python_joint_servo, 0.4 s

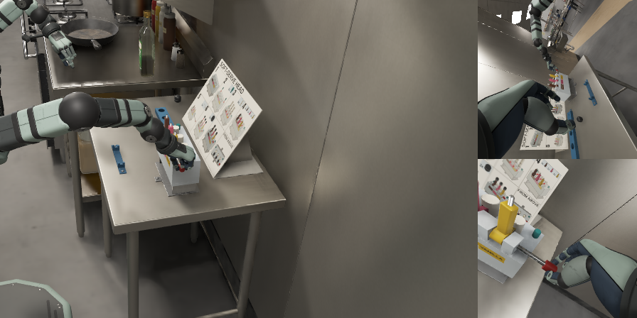R joints 124 28 42 93 35 5 -13, 618 -164 1007, 4 21 -98, 99 -13 1, 5, tips 12 26 104, 13 51 105, 6 37 59, -8 34 53. L joints 131 102 88 111 84 -42 -139, 351 379 1122, 34 -16 -93, -28 92 -26, 29, tips 13 -11 104, 12 -68 106, 6 -37 62, -8 -34 55. Torso joints 764. Base. Camera 212 -1439 1954, 35 75 -56, 93 -36 10
right.servo_j([2.156, 0.481, 0.727, 1.617, 0.611, 0.082, -0.226])
right.gripper.move(0.005)
right.move_thumb(0.012, 0.026, 0.104)
right.move_index(0.013, 0.051, 0.105)
right.move_middle(0.006, 0.037, 0.059)
right.move_ring(-0.008, 0.034, 0.053)
left.servo_j([2.285, 1.773, 1.535, 1.929, 1.459, -0.740, -2.429])
left.gripper.move(0.029)
left.move_thumb(0.013, -0.011, 0.104)
left.move_index(0.012, -0.068, 0.106)
left.move_middle(0.006, -0.037, 0.062)
left.move_ring(-0.008, -0.034, 0.055)
torso.move(0.764)
base.move(0.000, 0.000, 0.000)

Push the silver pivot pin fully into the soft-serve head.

right.servo_j([2.146, 0.388, 0.766, 1.602, 0.649, 0.091, -0.141])
right.gripper.move(0.000)
right.move_thumb(0.014, 0.040, 0.100)
right.move_index(0.015, 0.038, 0.100)
right.move_middle(0.006, 0.037, 0.054)
right.move_ring(-0.008, 0.034, 0.050)
left.servo_j([2.285, 1.773, 1.535, 1.930, 1.459, -0.740, -2.428])
left.move_index(0.013, -0.067, 0.106)
